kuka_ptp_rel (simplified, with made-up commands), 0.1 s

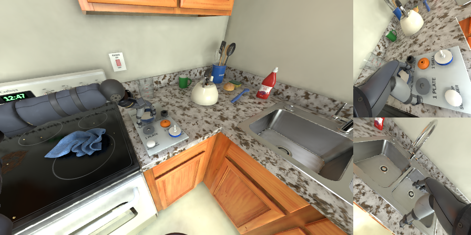R joints 99 121 -59 125 -99 98 -138, 253 -561 192, 0 0 -100, 71 -71 0, 96, tips 15 -12 123, 21 106 124, 4 106 125, -13 107 122, -28 104 102. L joints 98 54 -91 109 76 -62 34, 562 180 79, 0 0 -100, -91 42 0, 76, tips 15 -1 125, 24 -92 126, 6 -92 125, -10 -40 66, -22 -39 60. Torso joints 645. Base. Head 4 39. Camera 136 6 447, 78 5 -63, 7 -100 0

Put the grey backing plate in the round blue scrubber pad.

L: PTP_REL {A1 -0.84, A2 0.06, A3 -0.23, A4 0.13, A5 -0.89, A6 0.66, A7 0.29}
L: GRIP(76.2)
